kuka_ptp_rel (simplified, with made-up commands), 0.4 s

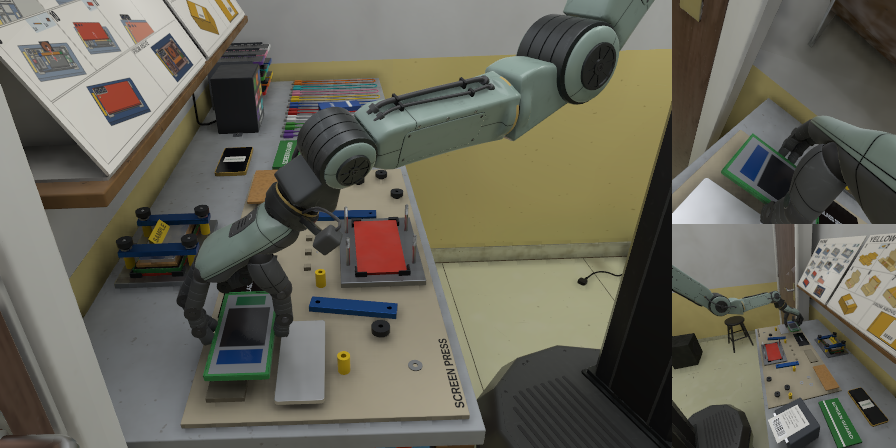R joints -9 34 54 -20 -55 34, 802 66 57, 2 -1 -100, 95 -32 3, 72, tips 20 7 149, 31 98 150, 8 98 149, -13 51 68. Torso joints 731. Base. Camera 853 602 504, -28 -82 -50, -94 34 -3

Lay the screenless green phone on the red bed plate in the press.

PTP_REL {A1 2.57, A2 -10.33, A3 20.92, A4 3.34, A5 -9.17, A6 -6.34}
GRIP(57.0)
SET_ring({ring_x 0.0, ring_y 0.9, ring_z -1.2})
